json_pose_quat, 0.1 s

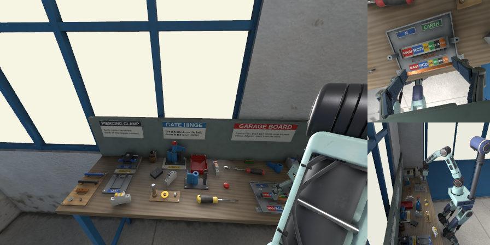R 365 -343 940, 9 1 -100, -6 -100 -1, 119. Base. Camera 10 133 1505, 89 -2 -46, -2 -100 0
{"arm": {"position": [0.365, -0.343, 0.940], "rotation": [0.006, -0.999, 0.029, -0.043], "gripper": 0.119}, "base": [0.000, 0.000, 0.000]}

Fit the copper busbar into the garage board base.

{"arm": {"position": [0.364, -0.345, 0.934], "rotation": [0.004, -0.991, 0.030, 0.131], "gripper": 0.116}}
